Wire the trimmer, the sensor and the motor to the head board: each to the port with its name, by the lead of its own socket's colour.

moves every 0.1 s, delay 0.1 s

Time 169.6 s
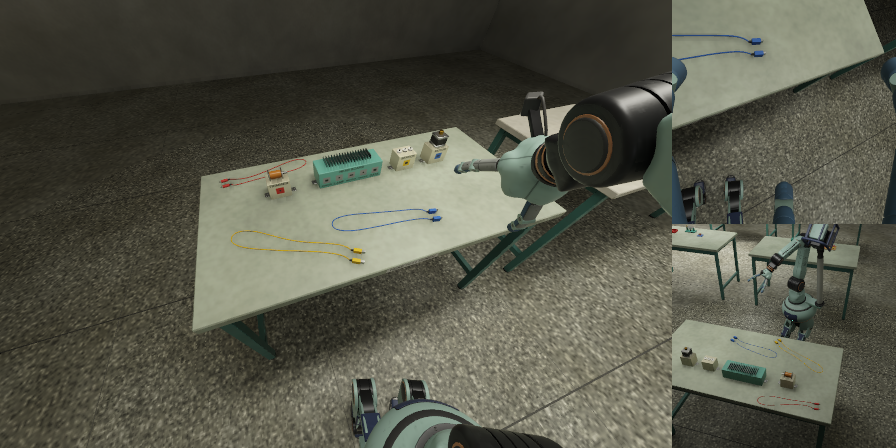C551 R581568331531572562589501454142t500418647i571541647m429541647e551510207

hold
R500497500
R500489500e500491500
R500480501e500482500
R500475502501500500500e500478500
R500476502e500478499
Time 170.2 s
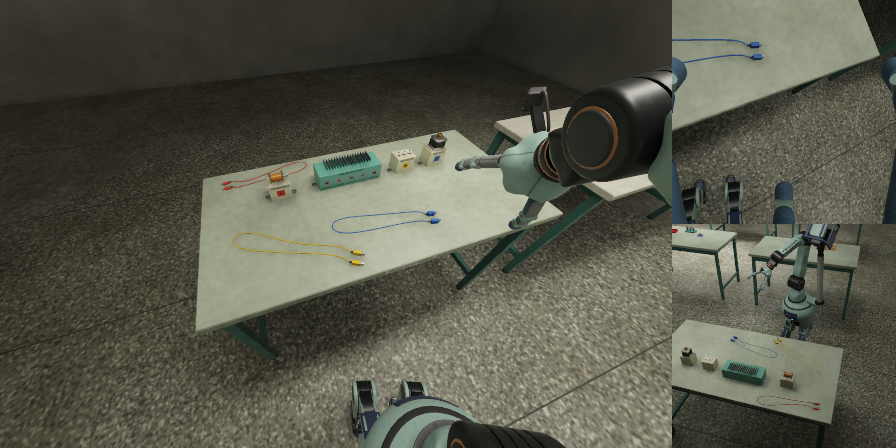C551 R581566332531572562589501454142t500418647i571541647m429541647e551511207

R500477500e500479500
R500481500e500479501
R500489500499500500500e501479502
R500498499
R500502500
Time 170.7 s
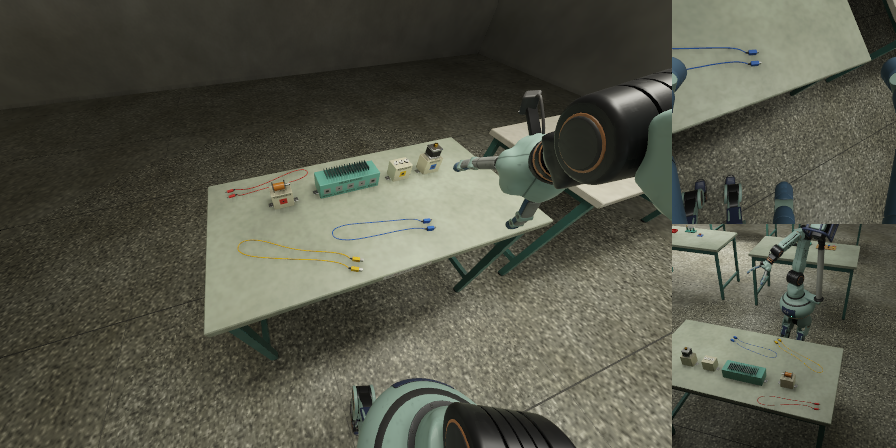C551 R581568333531572562589502454142t500418647i571541647m429541647e551512208

R500502497
hold
hold
hold
B505497503
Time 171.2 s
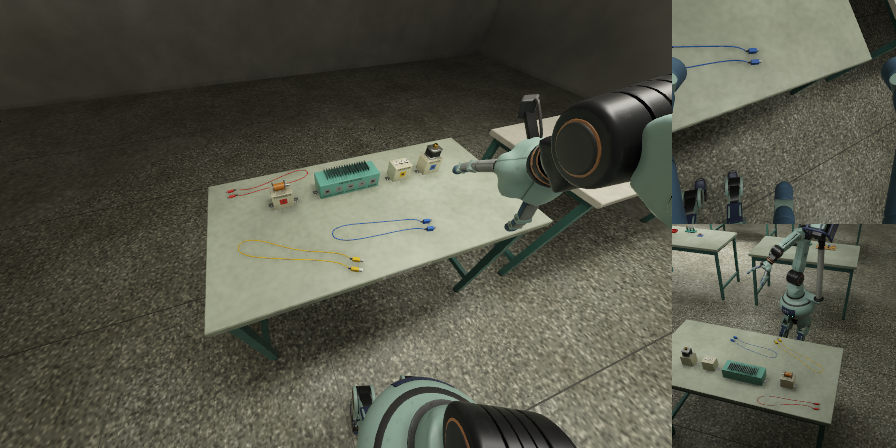C551 R581569332531572562589501454142t500418647i571541647m429541647e551511208

B511492507
B518487512
B525482517
B532478522
B537474525
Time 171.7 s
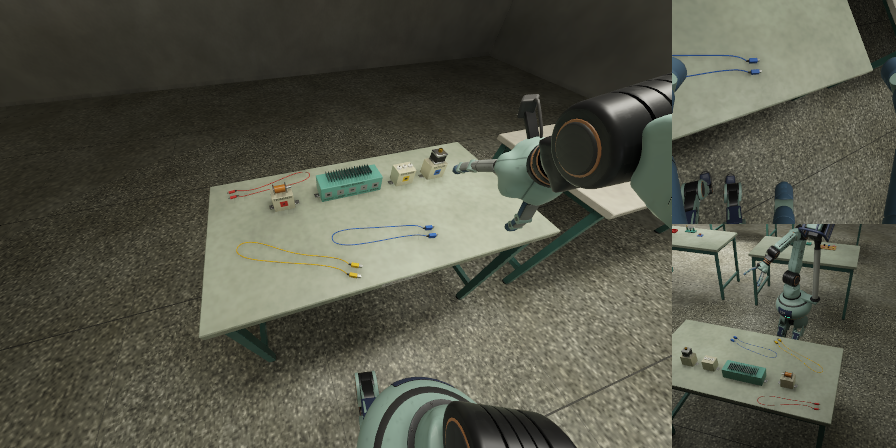C551 R581569332531572562589501454142t500418647i571541647m429541647e550511207

B542471527
B546468530
B549467533
B550466534
B551466534
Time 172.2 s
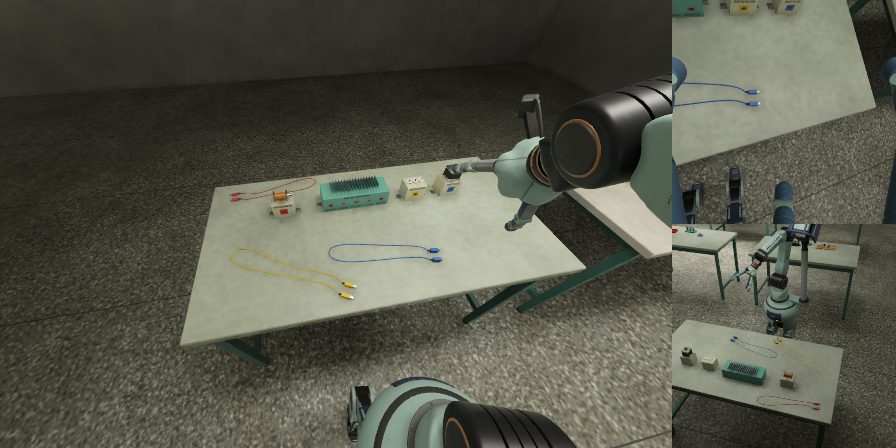C551 R581569332531572562589501454142t500418647i571541647m429541647e548511205

B551465534
B548467532
B546469531
B542471529
B537474525
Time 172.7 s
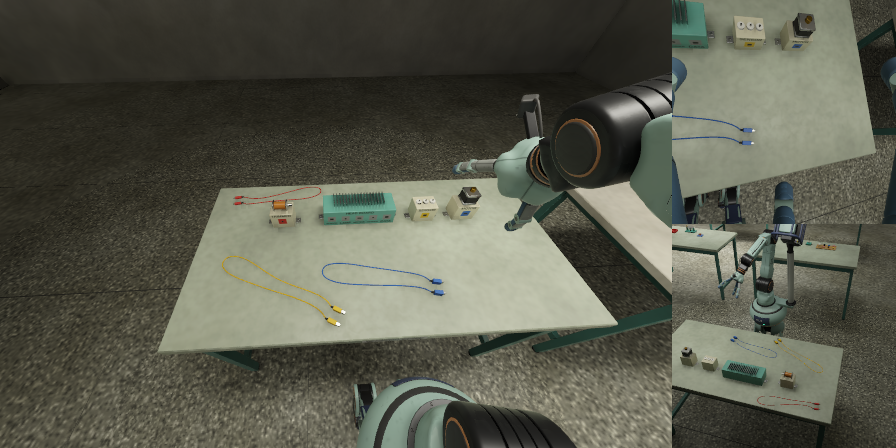C551 R581569332531572562589501454142t500418647i571541647m429541647e549511206

B532478521
B526482518
B520486514
B513490509
B506495504
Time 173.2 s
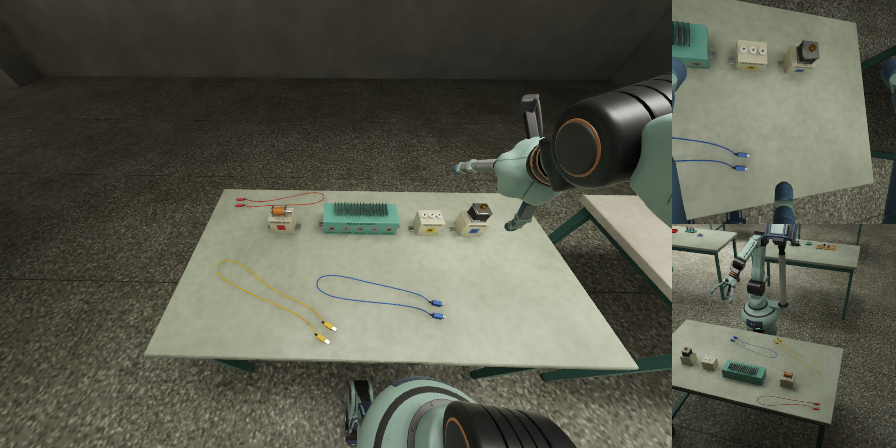C551 R581569332531572562589501454142t500418647i571541647m429541647e550511207

hold
hold
hold
hold
R500507500501501505500t500503500i497498500m503498500
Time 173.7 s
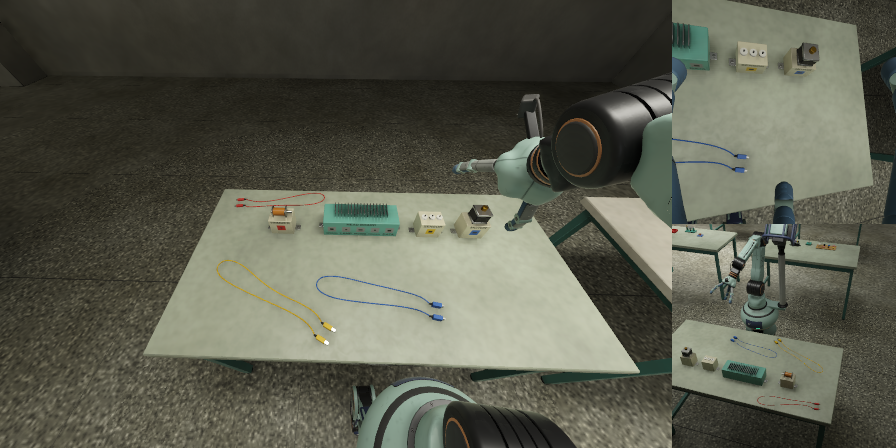C551 R581569332531572562589501454142t500418647i571541647m429541647e551511208

R499514498503501509500t500512500i490494500m510494500
R498518496505502512500i490494500m510494500
R498521496506503513500t500510499i491495499m509495499
R498523496507504513500t500506500i491495500m509495500
R498523497507505512500t500505500i490495500m510495500
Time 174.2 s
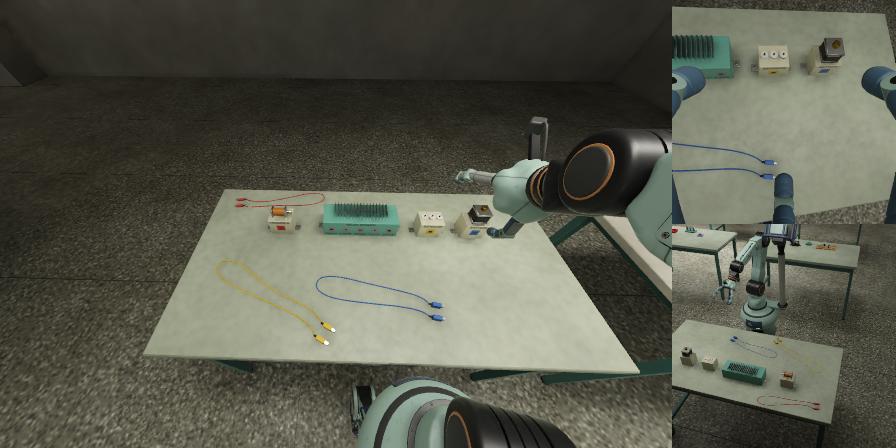C551 R580578331520572567585522451119t500432647i558534647m442534647e546511208

R498521499508507511500t500505500i490494500m510494500
R499517503509508510500t500507500i490494500m510494500
R501505511511508508500t500508500i490494500m510494500
R502493518512509506500t500508500i490494500m510494500
R501489522513509506500t500508500i490494500m510494500
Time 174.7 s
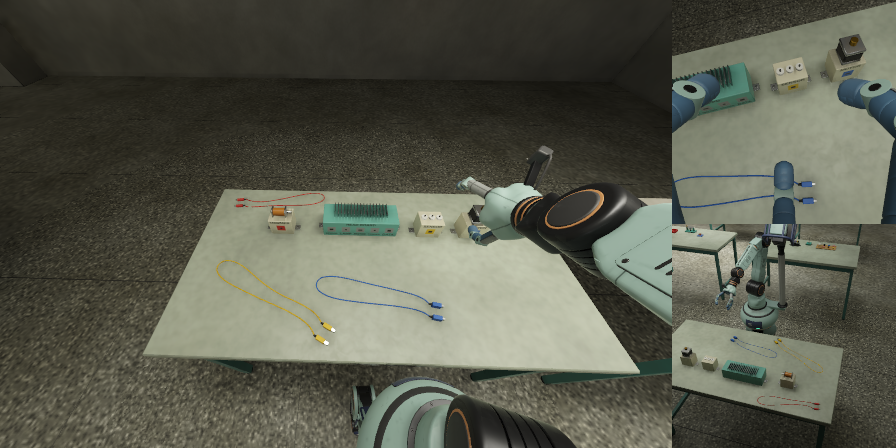C551 R580585334517562576571546447089t500442647i543525647m457525647e544511209

R500490522513509506500t500509500i490494500m510494500
R500493522513509506500t500509500i489494500m511494500
R498496523512508506500t500511500i489494500m511494500
R495504522509508506500t500512500i489494500m511494500
R493514519506509506500t500512500i489494500m511494500
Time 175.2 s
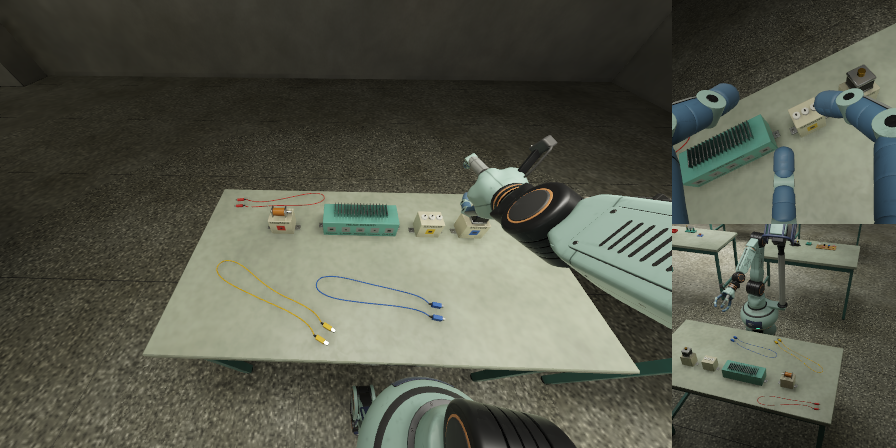C551 R580581347525546585556565449056t500457647i528516647m472516647e550509217

R492526513500508503500t500512500i495497500m505497500
R491534508495507501500t500513500i495497500m505497500
R490541502491507500500t500512500
R490544497488507498500t500508497i487492494m513492494
R491546493487506497500t500504500i499499500m501499500
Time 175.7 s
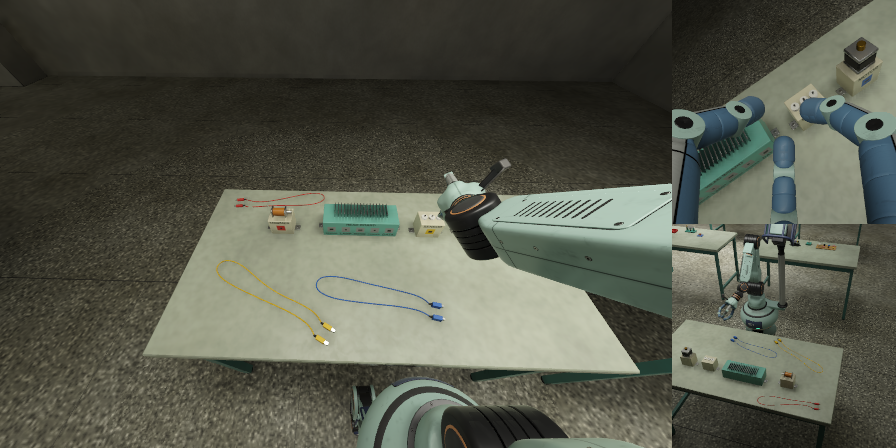C551 R575598351536553577545563436028t500477647i518511647m482511647e555506236

R493545489486505497500
R495543485486505496500i505503502m495503502
R495542482485506495500
R496540480484505495500
R498537478485505495500
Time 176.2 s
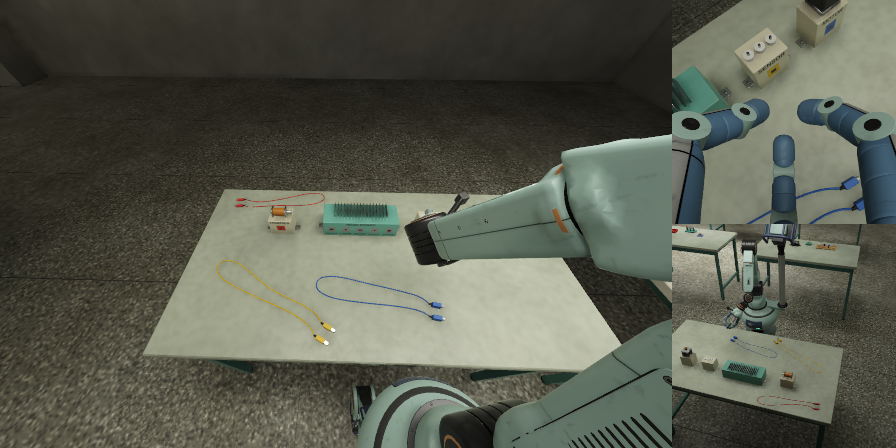C551 R572623343548567556541540418025t500479647i518510646m482510646e553509257

R500534476485505494500
R502532474485505494500
R503529473485505494500
R504525473485505494500
R504522474486506494500
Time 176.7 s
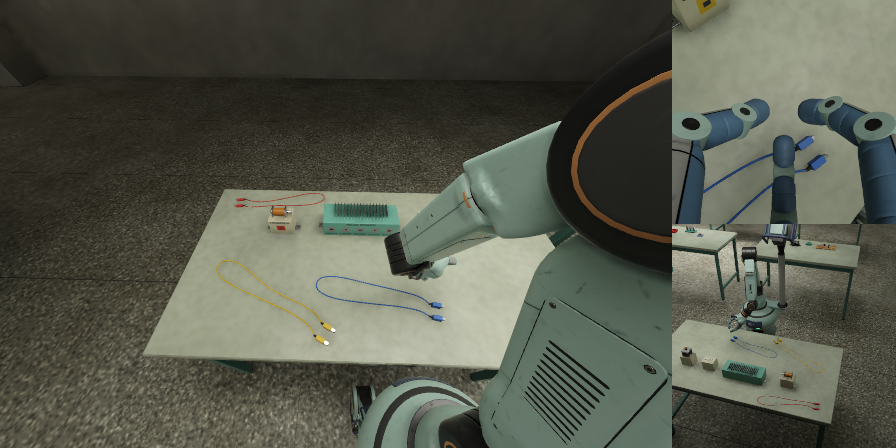C551 R573641328560574531536511407026t500479647i518510646m482510646e547514273

R504520477486507494500
R502519486487509494500
R500518495488510494500
R499518499489511495500
R500518499490512497500
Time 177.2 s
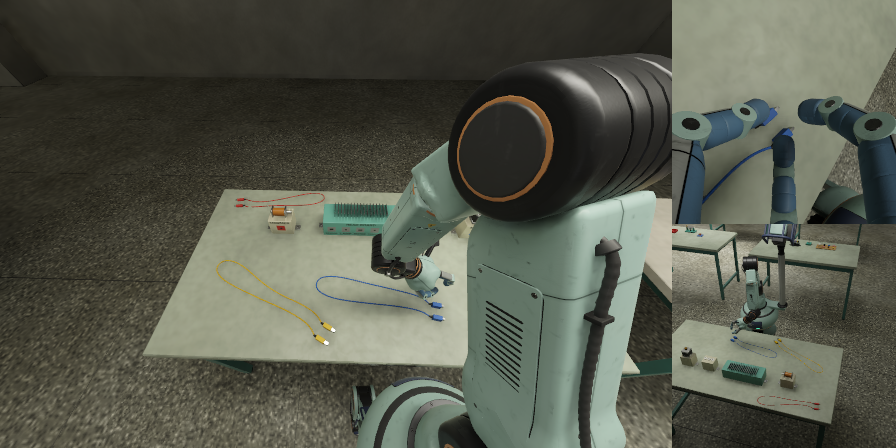C551 R575652319571570503520484403026t500479647i518510646m482510646e541524289

R500518498490513498500
R500518498491513498500
R501518499492513499500
R502517499492512500500
R502514499494509500500
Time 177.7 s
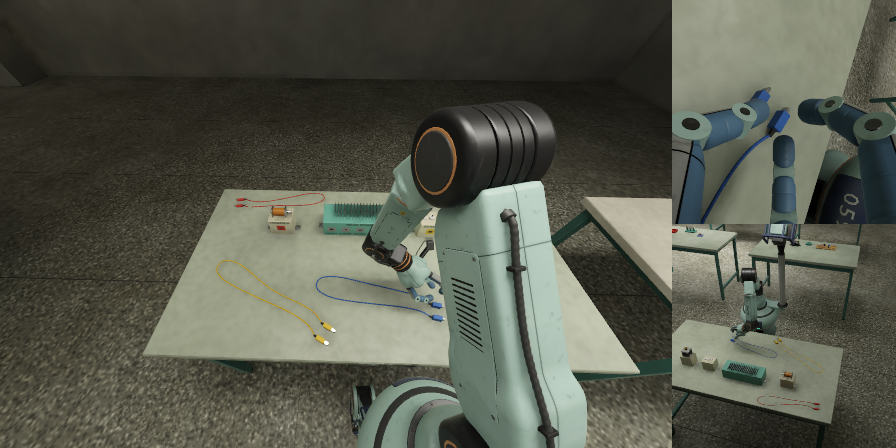C551 R575661317570566473495467406026t500479647i518510646m482510646e539537304

R502510499496505500500
R501505499
R501502499
hold
hold
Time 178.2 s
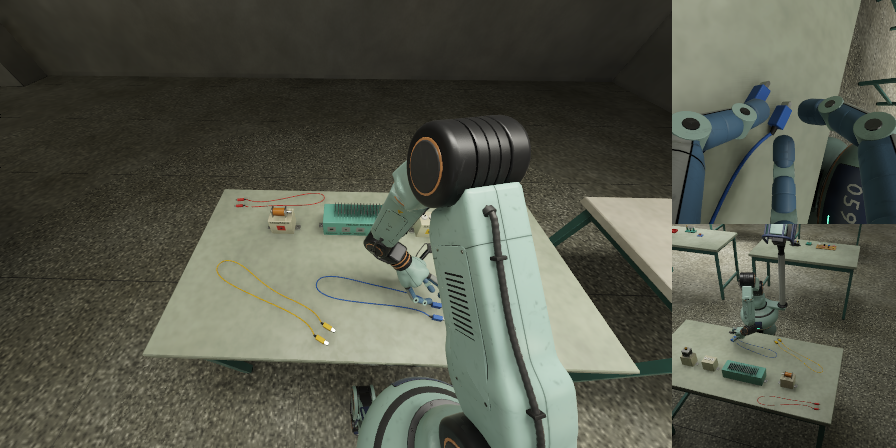C551 R576665316568564465489462408026t500479647i518510646m482510646e540543309

R504507499500501500500
R508515498500502500500
R511518497500502500500
R511518497500502500500
R509516497
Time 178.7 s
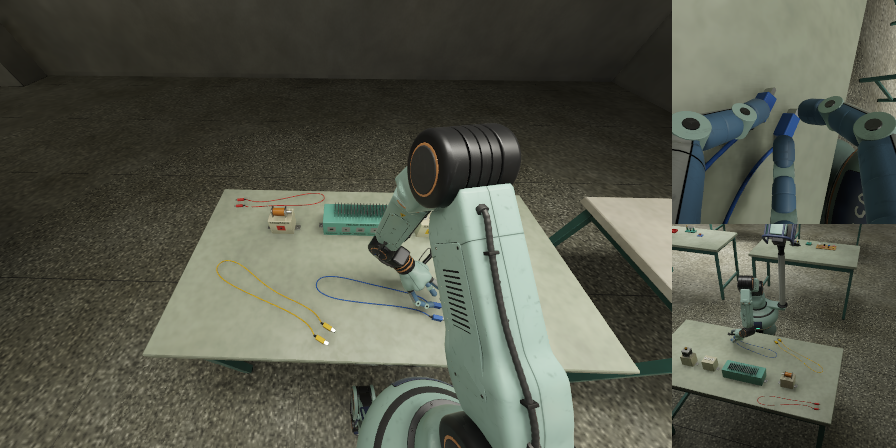C551 R579671315567564463487461409026t500479647i518510646m482510646e542547313

R506512498
R504510498
R503509499
R503509499
R502508499t500506500i495497500m505497500
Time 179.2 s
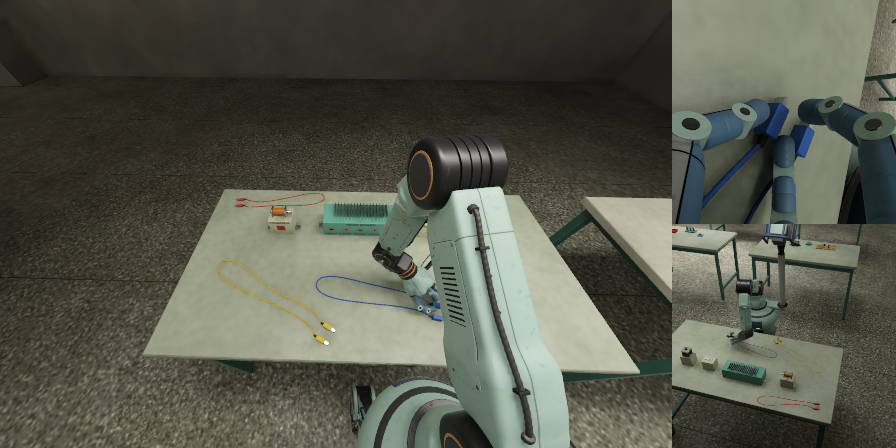C551 R582678314567564463486461409026t500479647i518510646m482510646e544553317

R501506499i491495500m509495500
R500504499t500506500i496498500m504498500
R500502500i495497500m502499500
R500502500t500504498i495497497m506496497
Rt500511494i486492491m515490490
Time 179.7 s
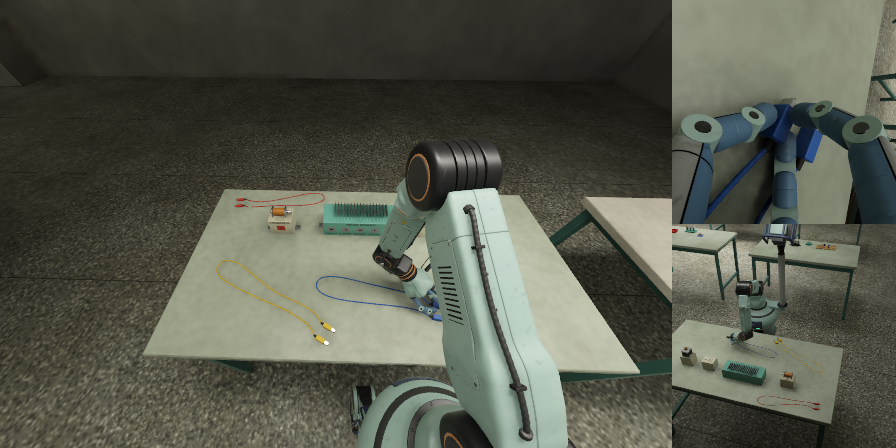C551 R583680314567564463486462409014t500485647i512507647m487509647e544555318

Rt500517490i478488484m523485484
Rt500518490i477487484m522485484
Ri478487484
R499498500
R499494500i479486484
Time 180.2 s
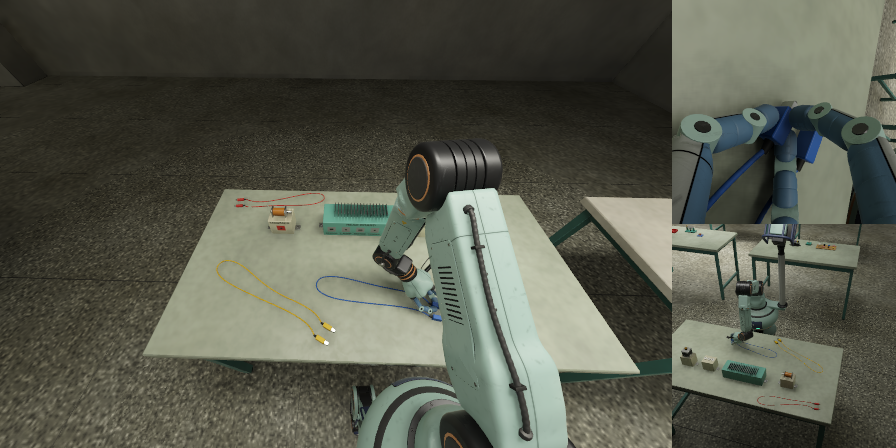C551 R583680314567564463486462409010t500487646i510507646m489508645e544555318

R500489500t500515492i483488487m517487488
R500486500500501500500t500512494i487490490m513489491
R500484500
R500485500
R500488500i487490491
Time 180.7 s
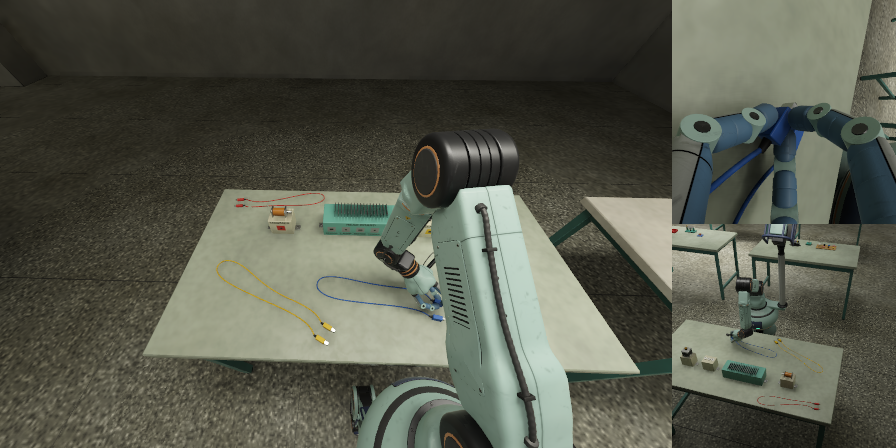C551 R583673314567564462486462409010t500486646i510507646m489507645e544550315

R500492500
hold
hold
hold
hold
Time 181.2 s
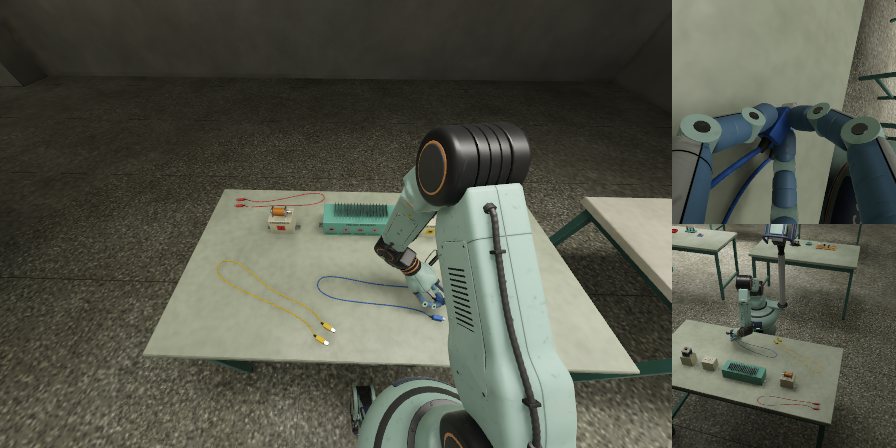C551 R583671314567564462485462409010t500486646i510506646m489507645e545547313

hold
Ri487490491m512490492
R499498501500498499500
R497495502500493497500
R494494503501488496500
R492495504501485495500
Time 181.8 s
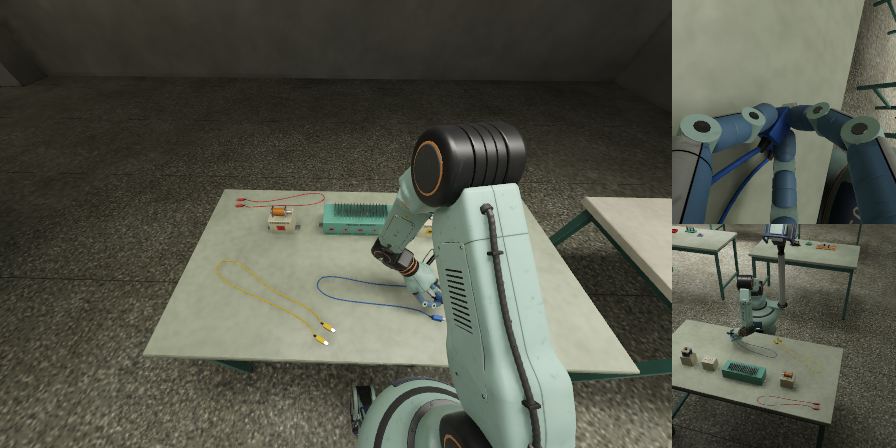C551 R582669315571562467491462408010t500486646i510506645m489507645e543546312

R491496505500483494500
R491497506500483493500
R491498506500482494500
R491498505500482495500
R490498505501482495500t500514492i488489491m512489492
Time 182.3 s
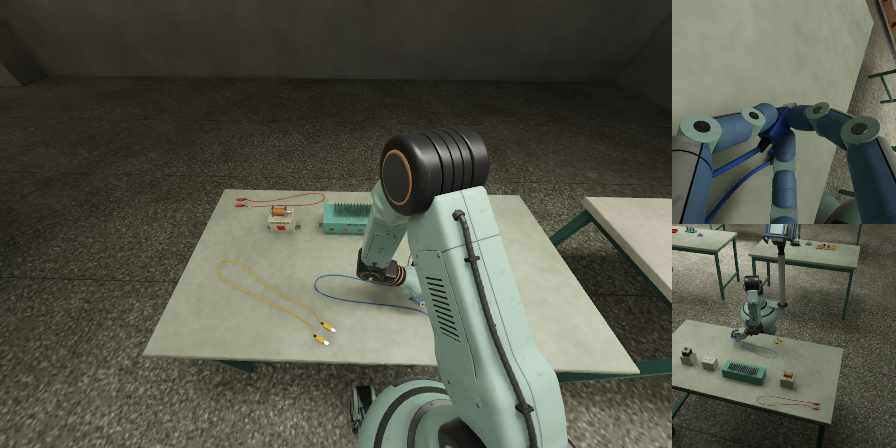C551 R577667318584554493517462409010t500486646i510506645m489506645e532547310

R490498506501482495500
R490499507501481496500
R491499507502482497500
R490499507502482498500
R489499507503481499500
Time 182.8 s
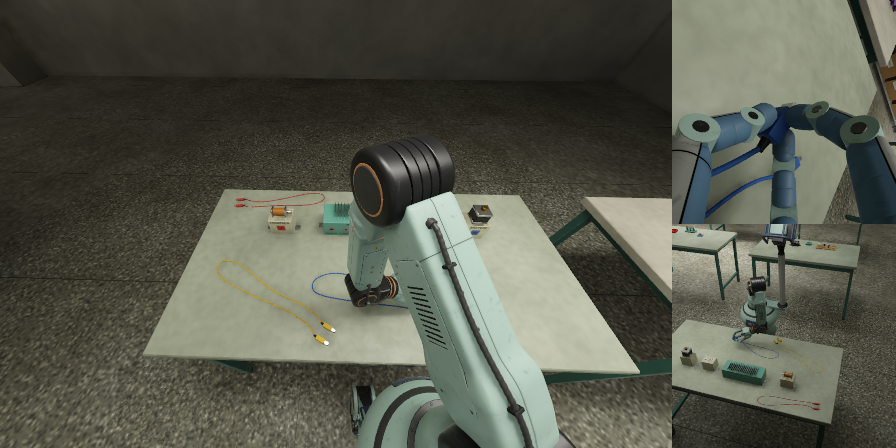C551 R572666323585547524544462419010t500485646i510505645m489506645e523549308

R489499508503481501500m511489493
R488498509503482502500
R487498512505483504500
R485499517507484506500
R483499522508486508500
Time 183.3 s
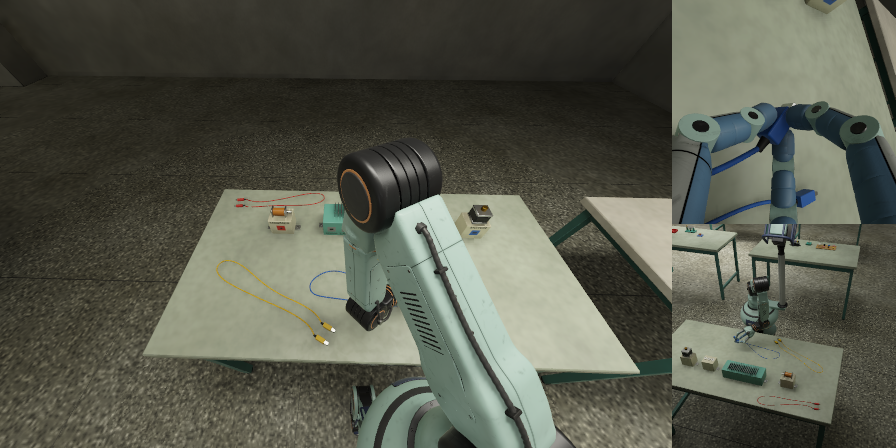C551 R564665330569547555571470436010t500485646i510505645m489506645e518550307

R482498525508487510500t500517491i486490490m514488491
R482497528509488512500t500516492i487490491m512489492
R483497527510489512500t500518490i485489489m515488490
R484496526510490513500t500520489i483488487m517486488
R485495525509490514500t500521488i482487486m518486487
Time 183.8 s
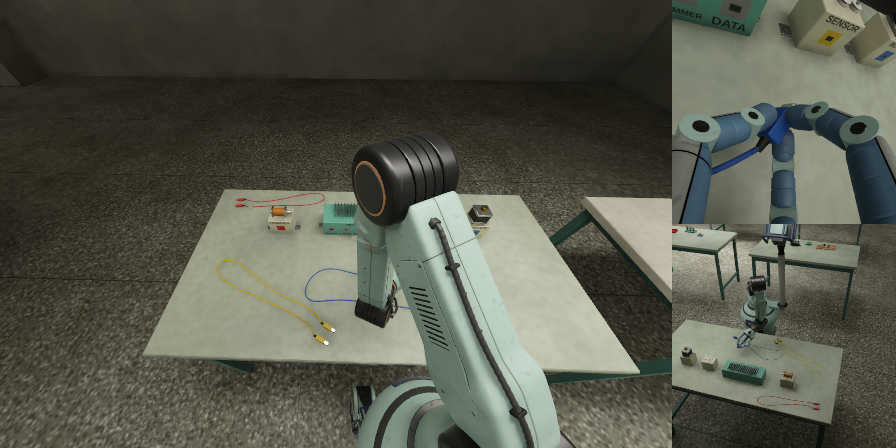C551 R554664344545547576587496451009t500485646i510505645m489506645e523548308

R487494523508490514500
R488495520507491515500
R489497517507491516500
R490499514506491516500
R491501511504491516500
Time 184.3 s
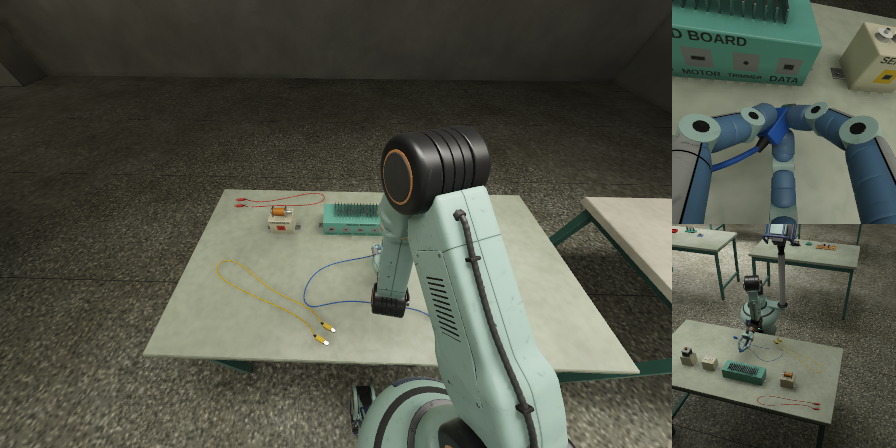C551 R546662356517544588591527468009t500485646i510505645m489505645e532547310

R492502507503491517500
R493504503502492517500m517486488
R493507499500492517500
R492509496499492517500
R491509493498492517500
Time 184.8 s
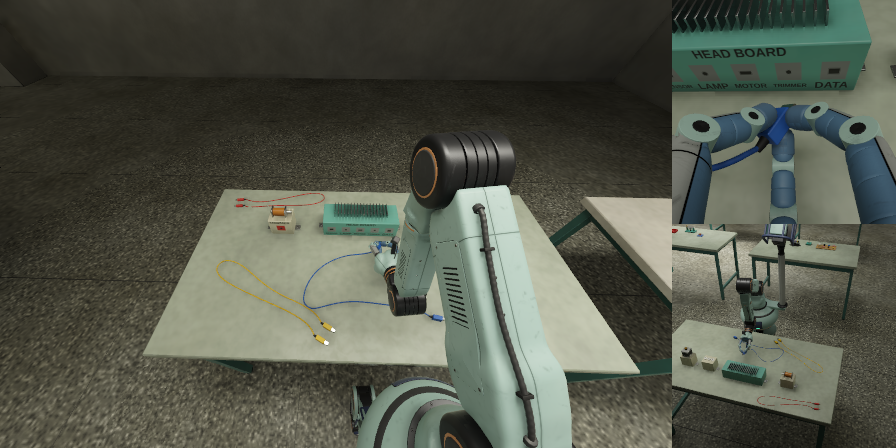C551 R540664358490543590581556483009t500485646i509505645m489505645e544550315

R490508495498492517500
R490506504500492517500
R489505512502492517500t500519489i485488489m514486490
R489504516503491517500t500521488i483487487m516485488
R489504517503490516500
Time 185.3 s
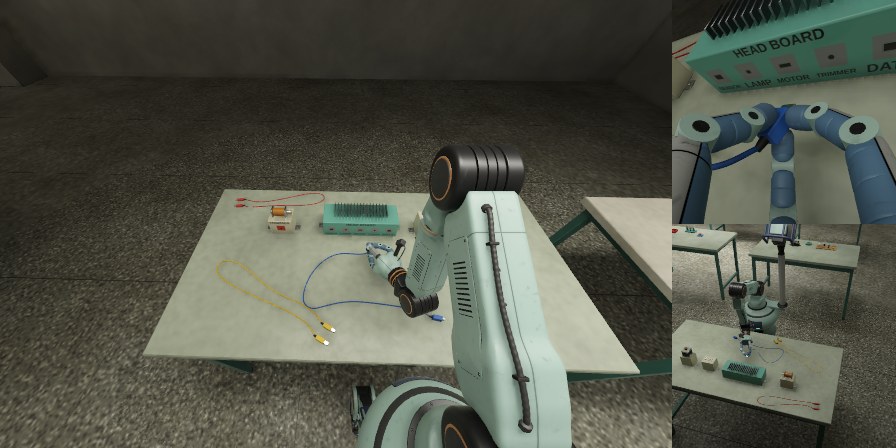C551 R534667360464535586561579494009t500485646i509504645m489505645e555558321

R490505519504490516500
R490506520505490514500
R491507522505490512500t500519489i486489489m514487490
R493507521505491509500t500521488i483487487m516486489
R497506516504494505500t500521487
